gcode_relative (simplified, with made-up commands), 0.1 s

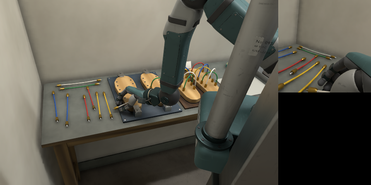R 191 499 22, -22 56 -80, 74 63 23, 21, tips 15 29 124, 21 65 126, 4 65 125. Base. Camera -436 279 612, 77 18 -61, 27 -96 6

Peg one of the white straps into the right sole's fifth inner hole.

G91 G1 X0.0 Y0.0 Z0.0 A0.0 B0.0 C0.0 S15.0
M100 (middle) 0.8 -1.5 0.0
